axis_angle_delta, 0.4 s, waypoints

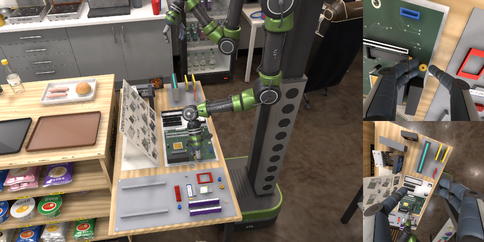R 392 -316 405, 0 0 -100, -91 -41 0, 65, tips 0 -42 145, 12 40 146, -12 40 146. L 359 225 35, 0 -4 -100, -15 99 -4, 19, tips 0 19 146, 12 -18 147, -12 -17 147. Base. Camera 487 1142 1068, -6 -75 -65, -99 11 -4

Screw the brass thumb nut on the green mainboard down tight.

right position: 0.0 0.0 0.0; rotation: -0.87 0.33 0.37 0.2; gripper: 6.5; thumb: 0.0 0.0 0.0; index: 0.0 0.0 0.0; middle: 0.0 0.0 0.0
left position: 0.0 0.0 -0.3; rotation: -0.60 -0.05 -0.80 0.3; gripper: 2.0; thumb: 0.0 0.0 0.0; index: 0.0 0.0 0.0; middle: 0.0 0.0 0.0
